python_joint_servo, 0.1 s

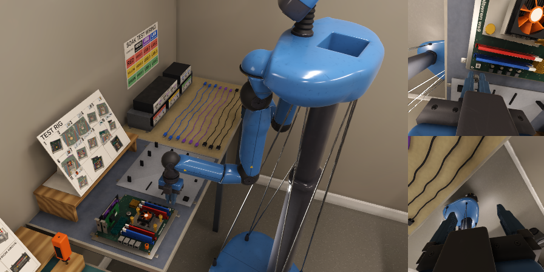R joints 35 0 114 0 -113 -18, 360 -411 96, 0 0 -100, -29 -96 0, 94. L joints 35 -8 116 0 -108 69, 325 387 62, 0 -1 -100, 97 25 0, 13. Torso joints 831. Base. Camera -344 1247 1178, 42 -70 -58, -83 -55 5
right.servo_j([0.613, -0.006, 1.986, 0.005, -1.979, -0.314])
right.gripper.move(0.094)
left.servo_j([0.614, -0.141, 2.019, 0.006, -1.883, 1.209])
left.gripper.move(0.013)
torso.move(0.831)
base.move(0.000, 0.000, 0.000)

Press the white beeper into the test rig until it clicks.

left.servo_j([0.660, -0.119, 1.997, -0.001, -1.880, 1.160])
left.gripper.move(0.000)
